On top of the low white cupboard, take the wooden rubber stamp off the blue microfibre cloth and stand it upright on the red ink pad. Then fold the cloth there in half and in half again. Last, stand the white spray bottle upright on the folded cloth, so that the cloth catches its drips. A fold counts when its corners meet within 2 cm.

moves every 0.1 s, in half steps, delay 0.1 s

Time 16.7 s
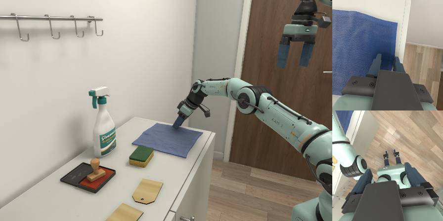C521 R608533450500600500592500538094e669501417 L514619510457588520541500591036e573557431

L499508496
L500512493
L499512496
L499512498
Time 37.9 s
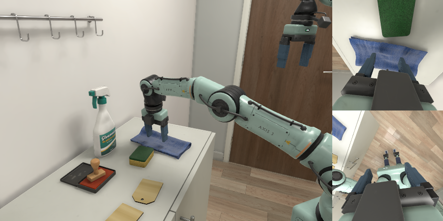C521 R608533450500600500592500538094e669501417 L493612464510599514416501554066e545553408

L534464509478500514500
L525474507483500510500
L512486503
L507494502497500502500
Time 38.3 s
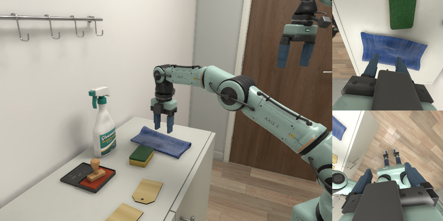C521 R608533450500600500592500538094e669501417 L500603466501600501416500554050e552546412

hold
hold
hold
L514508492e504468485
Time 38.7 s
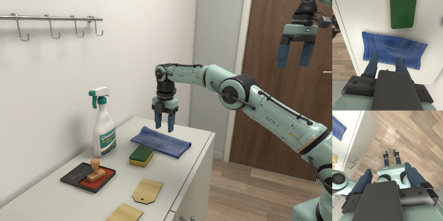C521 R608533450500600500592500538094e669501417 L500603466500600500416500554050e553546413

L531518485500502500500e513440473
L552530476500504500500
L563540471
L557554473500504500500
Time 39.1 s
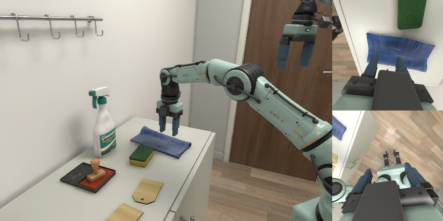C521 R608533450500600500592500538094e669501417 L506607463500600500416500555050e555537409

L541562477
L522560489
L508550494
L502530499
